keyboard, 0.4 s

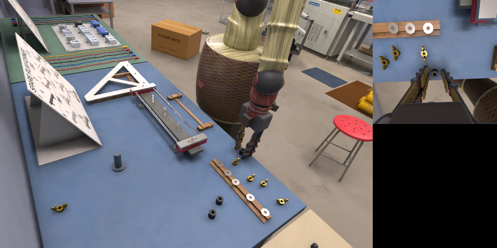R 270 580 606, 0 100 0, -55 0 83, 35. Base. Camera 605, 7 63 78, 99 -11 0

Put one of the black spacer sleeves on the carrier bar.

> f1 x25
